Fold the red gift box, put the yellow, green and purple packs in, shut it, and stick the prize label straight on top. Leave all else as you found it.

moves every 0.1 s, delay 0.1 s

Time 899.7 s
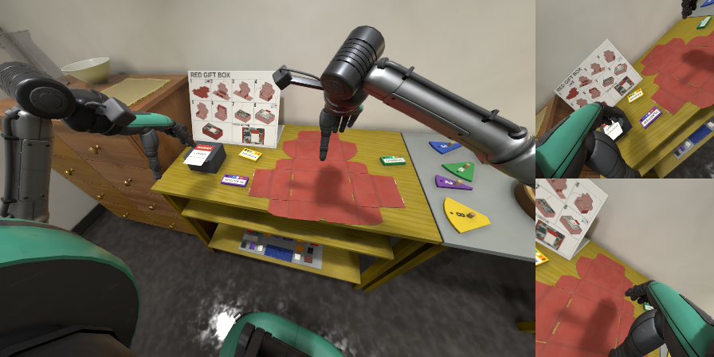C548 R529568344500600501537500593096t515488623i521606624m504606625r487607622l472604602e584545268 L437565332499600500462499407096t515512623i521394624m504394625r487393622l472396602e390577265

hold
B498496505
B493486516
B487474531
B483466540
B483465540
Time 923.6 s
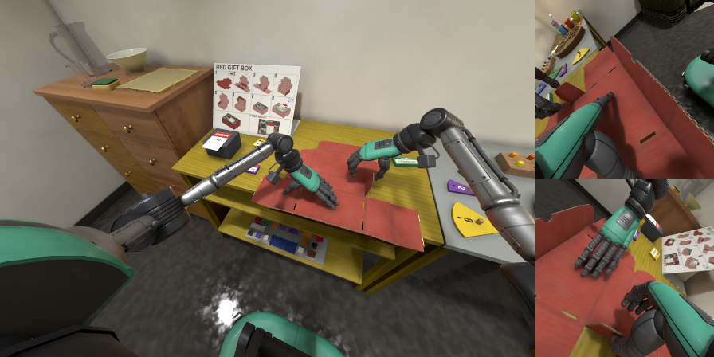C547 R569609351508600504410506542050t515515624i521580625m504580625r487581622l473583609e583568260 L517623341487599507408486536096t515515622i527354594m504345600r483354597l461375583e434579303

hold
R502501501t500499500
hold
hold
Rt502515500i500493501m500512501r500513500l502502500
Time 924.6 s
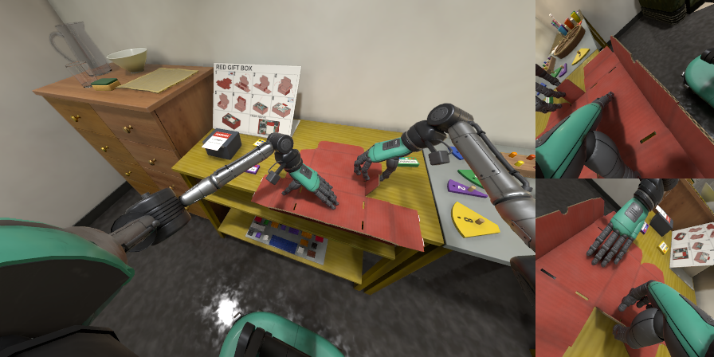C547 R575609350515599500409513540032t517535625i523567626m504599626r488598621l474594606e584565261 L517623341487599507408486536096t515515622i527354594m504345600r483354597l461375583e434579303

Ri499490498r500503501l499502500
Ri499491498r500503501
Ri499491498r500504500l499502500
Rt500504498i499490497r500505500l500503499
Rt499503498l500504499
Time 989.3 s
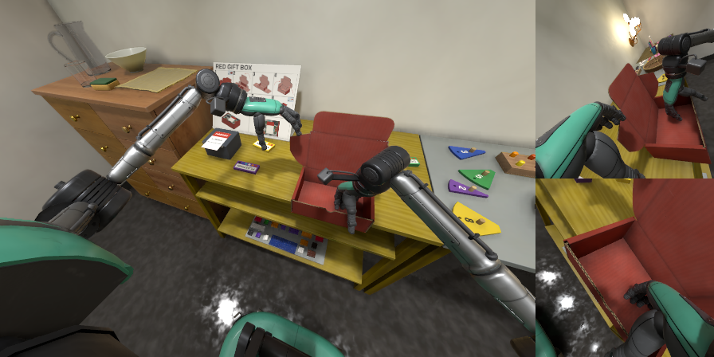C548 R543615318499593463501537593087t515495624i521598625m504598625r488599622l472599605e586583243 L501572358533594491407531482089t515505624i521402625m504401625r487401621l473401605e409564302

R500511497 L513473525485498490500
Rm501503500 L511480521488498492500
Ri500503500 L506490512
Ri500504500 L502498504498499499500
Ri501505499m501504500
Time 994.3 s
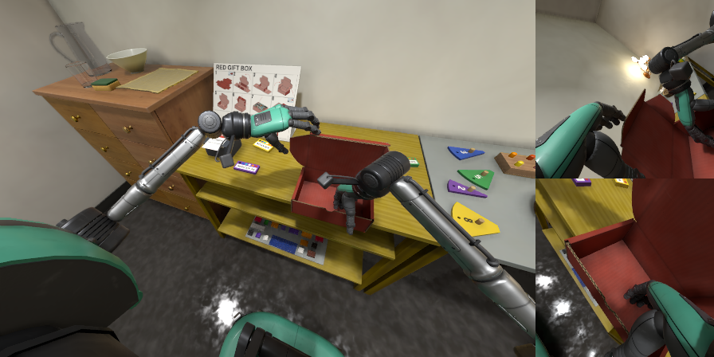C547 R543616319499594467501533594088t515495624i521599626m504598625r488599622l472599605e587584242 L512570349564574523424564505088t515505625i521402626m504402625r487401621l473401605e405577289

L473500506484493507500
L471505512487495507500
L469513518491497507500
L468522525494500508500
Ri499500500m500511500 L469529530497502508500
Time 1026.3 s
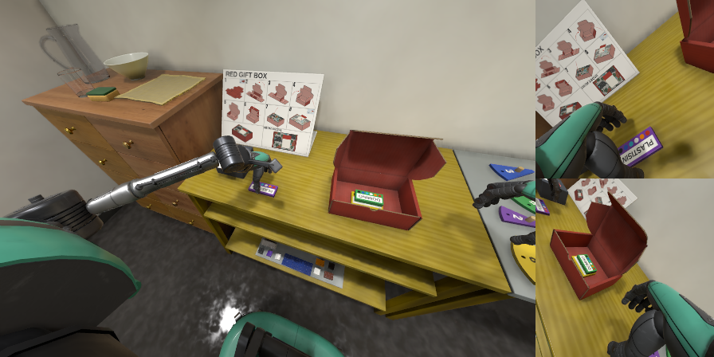C548 R610589298498599510482489598062t515508625i521586626m504585625r488586621l473588609e615554186 L485609351501600502463502407077t515499624i521407626m504407626r488407622l472406607e398565292

R500500500
hold
hold
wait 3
R499501500
hold
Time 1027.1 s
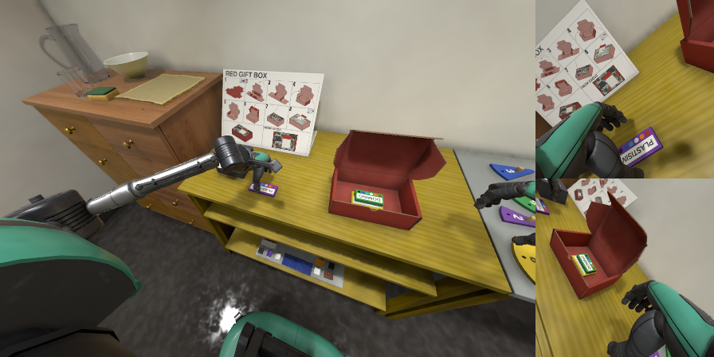C548 R610589298498599510483490598062t515508625i521586626m504585625r488586621l473588609e615554186 L485609351501600502463502407077t515499624i521407626m504407626r488407622l472406607e398565292

R500500500
hold
hold
L499510501t500495500i500505500m500505500r500505500l500504501
L499520501i500510500m500510500r500510500l500509502
L499525501t500495500i500504500r500505500
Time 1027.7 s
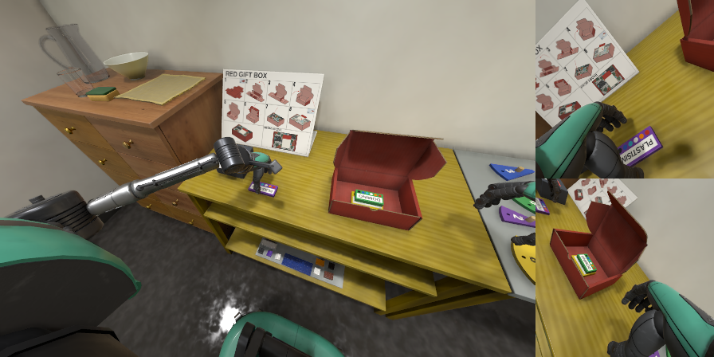C548 R610590298498599510483490598062t515508625i521586626m504585625r488586621l473588609e615554186 L485611351501600501463502407072t515497624i521410626m504409626r488409622l472408608e398566292

L500521501t500495500i500504500r500505500
L500518500t500495500i500503500
L500515499t500496500
L500509500t500496500i500501500m500502499
Lt500499500m500501500
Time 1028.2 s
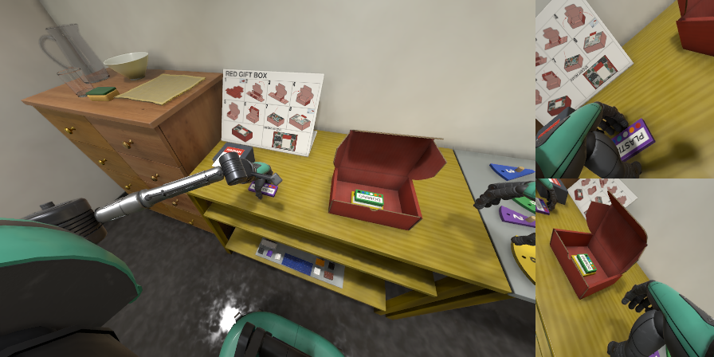C548 R610590298498599510483490598062t515508625i521586626m504585625r488586621l473588609e615554186 L485620352501600502463502407059t515491624i521417626m504417626r488416622l472414609e399569290

hold
R500500500 Lt500498500
hold
hold
L500501500t500494500i500505500m500506500r500505500l500505500
L500500500
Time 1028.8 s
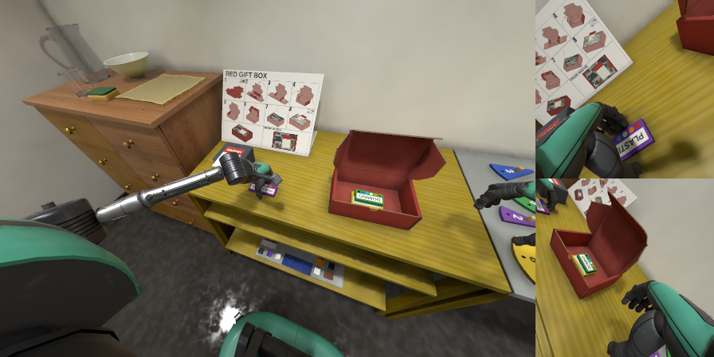C548 R610590298498599510483489598062t515508625i521586626m504585625r488586621l473588609e615554186 L485620352501600501463501407058t515490624i521417626m504418626r488417622l472415609e399569290

Lr500505500l500504500
Lt500495500i500505500m500506500r500505500l500504500
Lt500495500i500506500m500500499r500505500l500505500
Lr500505500
Lt500495500i500506500m500498500r500505500l500505500
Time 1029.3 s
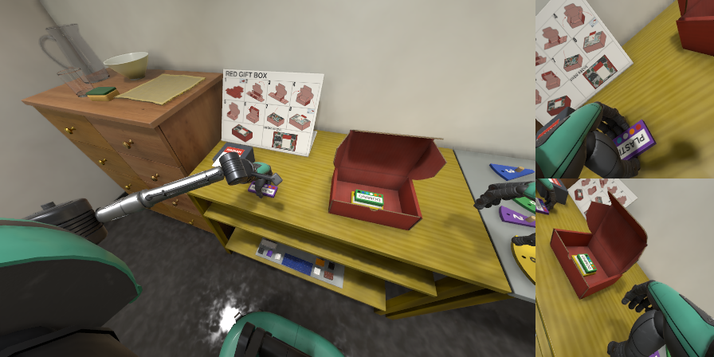C548 R610590298498599510483490598062t515508625i521586626m504585625r488586621l473588609e615554186 L485620352501600501464502407045t515485624i521426626m504424625r488425622l472423609e399569290

Lt500495500i500506500r500505500l500505500
L500500500t500498500i500502500
L500499500t500492499i500503499m500502499r500501500
L500494500t501487498i500505498m500503499r500502499
L500487500t501485498i500506498m500503499
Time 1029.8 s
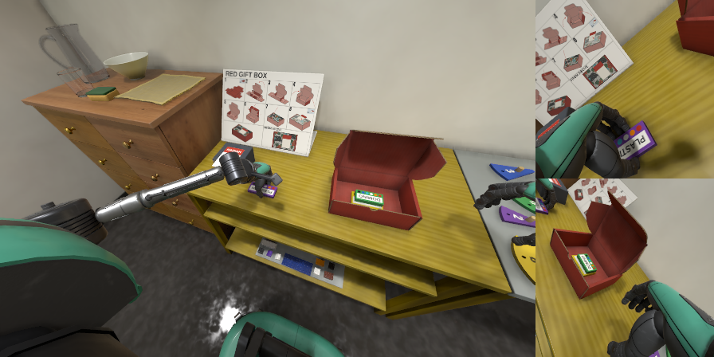C548 R610590298498599510483490598062t515508625i521586626m504585625r488586621l473588609e615554186 L485620352501600501464501407043t515484624i521428626m504424625r488429622l472428609e399569290

L500477500i499508499m500503500
L500468500t500487498i499509499l500502500
L500461501i500510498m500502500e497485508
L500460501i500510498
L500473500
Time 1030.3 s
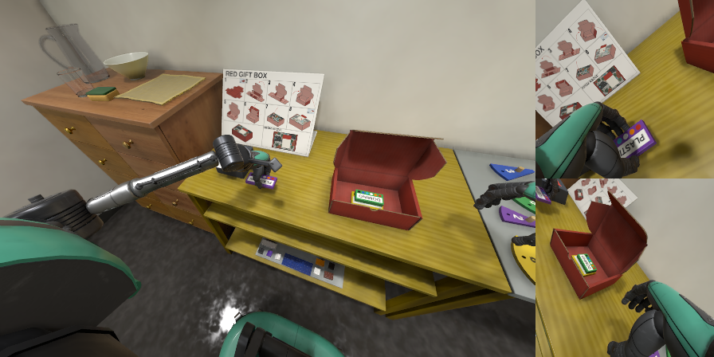C548 R610590298498599510483490598062t515508625i521586626m504585625r488586621l473588609e615554186 L485606352501600502464502407040t516482624i521428626m504427625r487428622l472430609e398565292

hold
hold
hold
hold
L511489494
L522481486
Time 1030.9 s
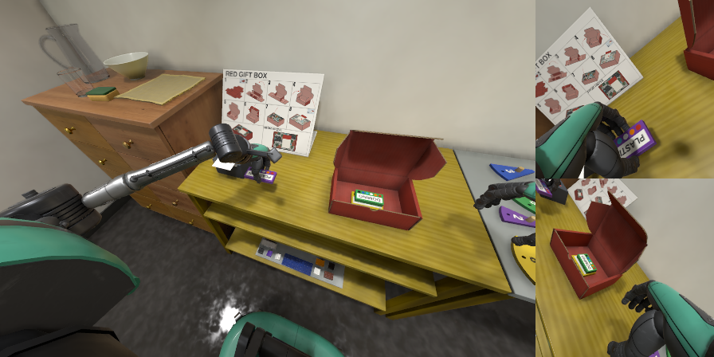C548 R610590298498599510483490598062t515508625i521586626m504585625r488586621l473588609e615554186 L485602352501600502463502407040t516482624i521428626m504427625r487428622l472430609e398563293

L535482478500499500500
L542492473
L547497470500499500500
L547499470500499500500
L547500470500498500500e547516512
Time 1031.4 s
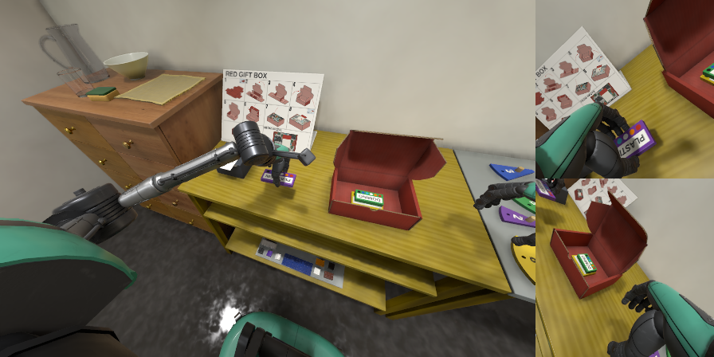C548 R610590298498599510483490598062t515508625i521586626m504585625r488586621l473588609e615554186 L502596341501600502465502406040t516482624i521428626m504427625r487428622l472430609e412571299

L547500471t499487498
L548500474500500500500
L549500478500502500500
L549501483500506500500
L549500486500509500500e541499504
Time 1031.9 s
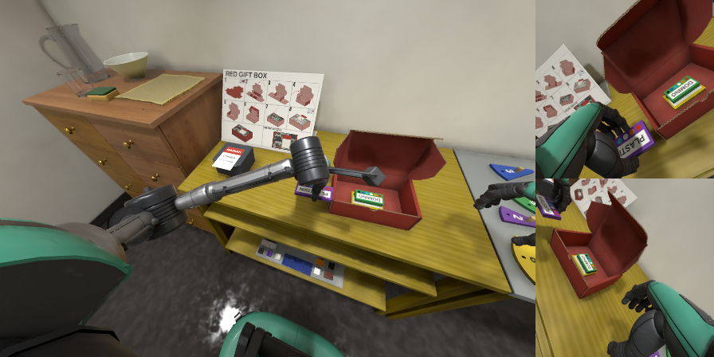C548 R610590298498599510483490598062t515508625i521586626m504585625r488586621l473588609e615554186 L526596328501600502466502406040t515482624i521428626m504427625r487428622l472430609e436578303

L549501490500511499500e538495503
L548501493500511499500
L545501499500508499500
L541501505500503499500
L536502513500495499500
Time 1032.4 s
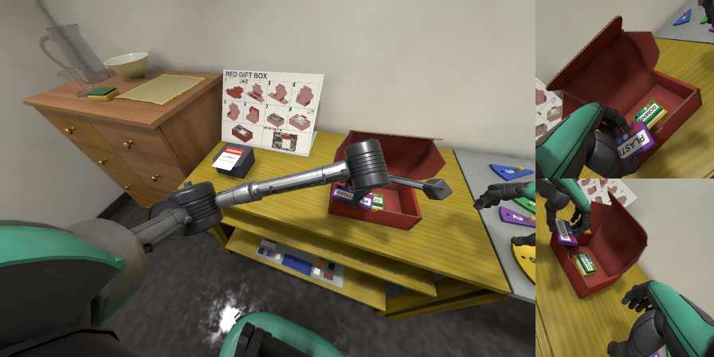C548 R610590298498599510483490598062t515508625i521586626m504585625r488586621l473588609e615554186 L550597324501600501451501413040t515482624i521428626m504427625r487428622l472430609e456576305

L532503518500489500500
L528503521500486500500
L523505521501486499500
L514512516501491499500
L505519509
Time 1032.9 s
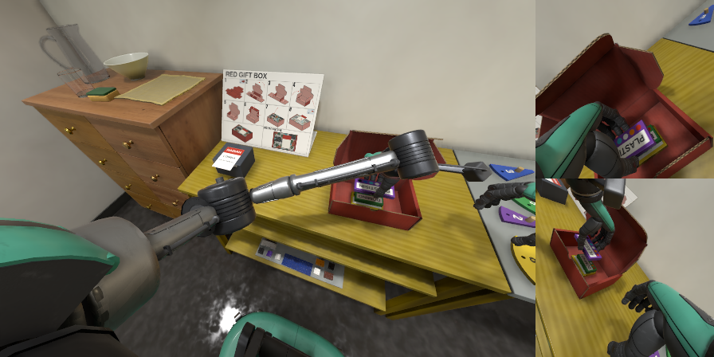C548 R610590298498599510483490598062t515508625i521586626m504585625r488586621l473588609e615554186 L565598331500600501463501407040t515482624i521428626m504427625r487428622l472430609e474572302

L500524504e498505498
L499525502
L499521501
L499516500
L499509500
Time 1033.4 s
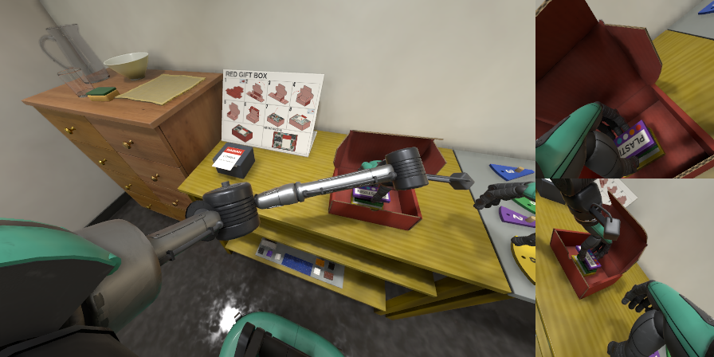C548 R610590298498599510483490598062t515508625i521586626m504585625r488586621l473588609e615554186 L568609334501600502468502405040t515482624i521428626m504427625r487428622l472430609e475573300

hold
hold
hold
R501497515502497501500t500497500i500503500m500503501r500503500l500503499e500513517 L500499500500499500500t500490499i500507499r500502500
R503494531503493501500t500492500i500508500m500509501r500509500l500507498e499525534 Lt500497500i500502500m500501500r500501500
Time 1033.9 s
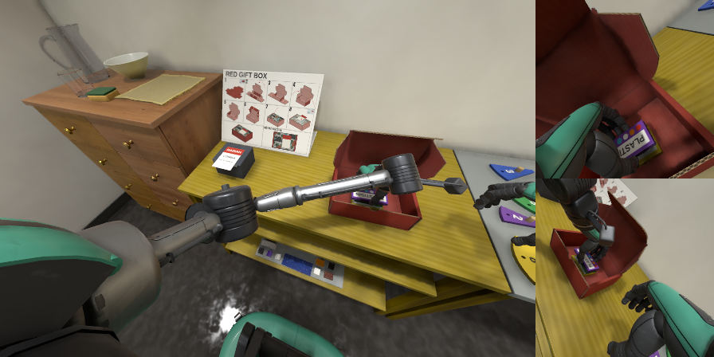C548 R610590298498599510483490598062t515508625i521586626m504586625r488586621l473588609e615554186 L568612334501600502469502405040t515482624i521428626m504427625r487428622l472430609e474574299

R502491542504491501500t500490500i500510500m500510500r500510500l500508497 Lt500501500i500499500m500499500r500499500l500499500
R502491543504491501500l499506498 Lt500501500i500499500m500498500r500499500l500498500
R502490543505491501500 L500497500t500501500i500498500m500497500r500498500l500497500
R502490543505491501500 L500493499t500502500i500498500m500497500r500497500l500497500
R502490543505491501500 L500483498t500505500i500493500m500494500r500492500l500493500
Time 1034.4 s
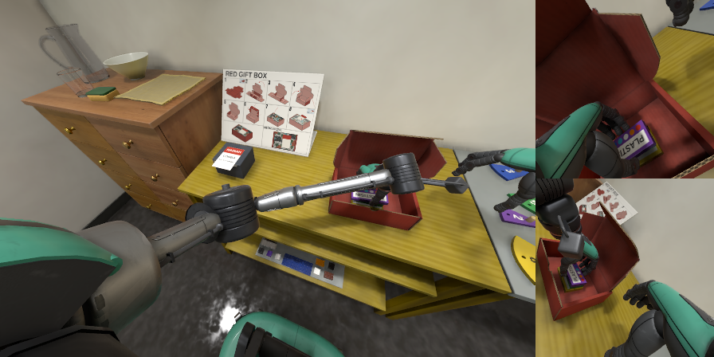C548 R611585319494598516468483593083t515497625i521596626m504596625r488596621l472597606e614565207 L568611334501600502469502405044t515484625i521426626m504424625r487426622l472428609e475574299

R503491542505491501500 L498474497500501500500t500509499i500488499m500490500r500488500l500484500
R503491542505491501500 L492470491500503500500t500513499i500484499m500485500r500486500l500480498
R503491540505491501500 L485472484500506500500t500514500i500485500m500485500r500484500l500483496
R501493527504494501500 L475479477500511500500e472504510
R500497512 L467486473500516500500e461507510
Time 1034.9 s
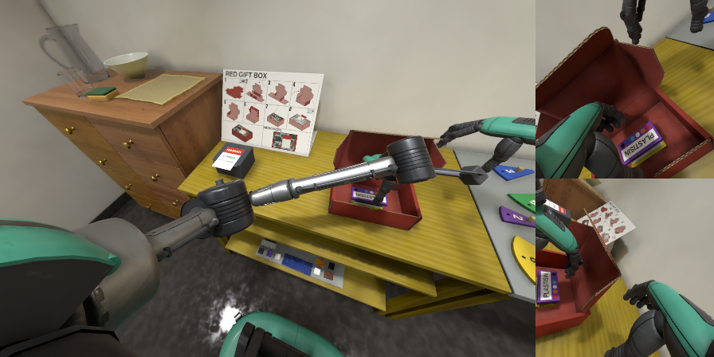C548 R612581340488597522454475585083t515497625i521596626m504596625r488596621l472597606e608565232 L564599330501600502464503407079t515500624i521406626m504407625r487407622l473406607e472573301

L463491476501518499500
L463491485503518497500
L463492495505518495500
L463492502505518494500
L464491505505517493500
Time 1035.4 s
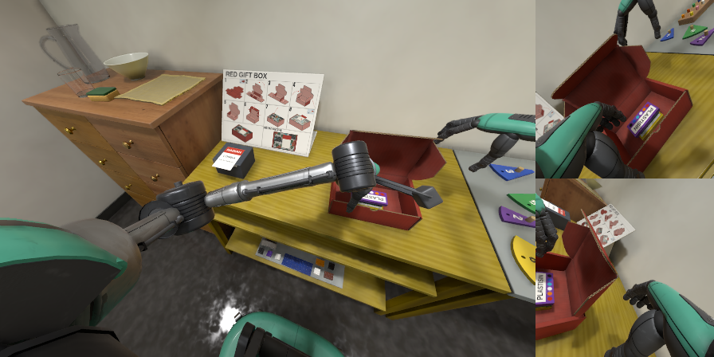C548 R612581341488596523454474585083t515497625i521596626m504596625r488596621l472597606e607565235 L546594322508599507438510422084t515503625i521404626m504404625r487403622l473407608e449577305

L464491505506517493500
L465491504506517493500
L465491505506517493500
L465491508506517493500
L466491512506518493500
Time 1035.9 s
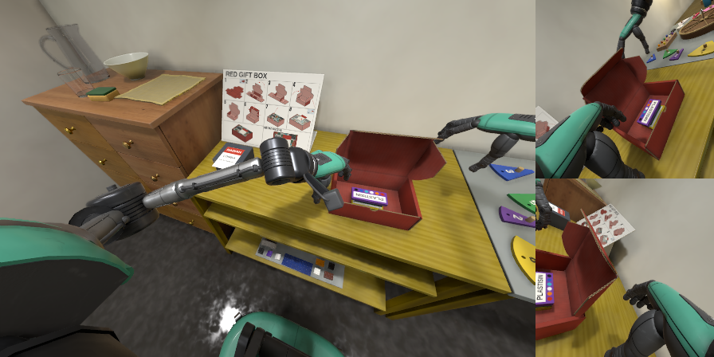C548 R612581341488596523454474585083t515497625i521596626m504596625r488596621l472597606e607565235 L529589325523597513420526446084t515503625i521404626m504404625r487403622l473407608e419573302

L469490518505517492500
L471489524504516491500
L474489532503516490500
L477487540503515490500e486485495
L484487542503515489500e501503499
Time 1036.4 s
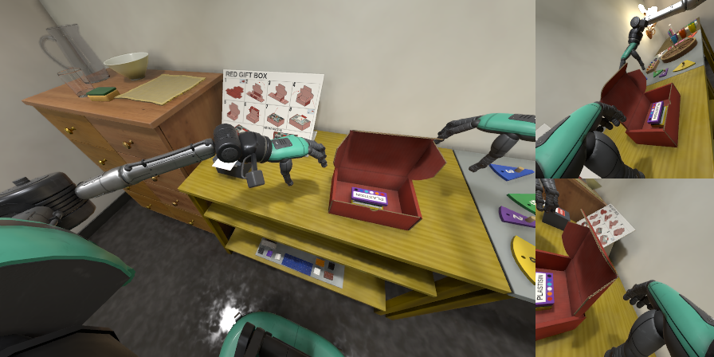C548 R612581341488596523454474585083t515497625i521596626m504596625r488596621l472597606e607565235 L515584336540591511413542474084t515503625i521404626m504404625r487403622l473407608e397558296

L493487537503515489500
L507486530505510490500
L519485523508504491500
L531484518510500492500
L539484514510498492500
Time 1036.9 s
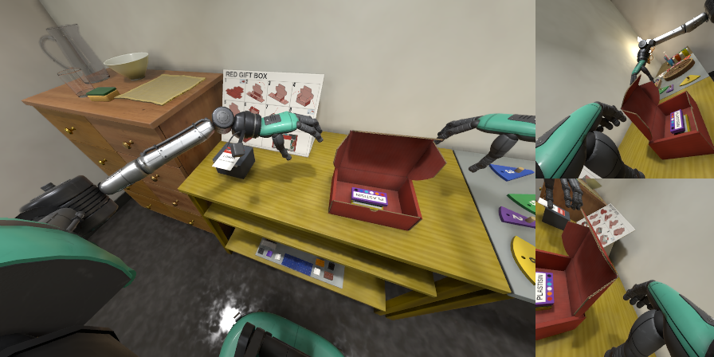C548 R612581341488596523454474585083t515497625i521596626m504596625r488596621l472597606e607565235 L518577352557581511419558493084t515503625i521404626m504404625r487403622l473407608e403563298

L545484512510498491500
L544485511509498492500
L530489507507499494500
L513495502
hold
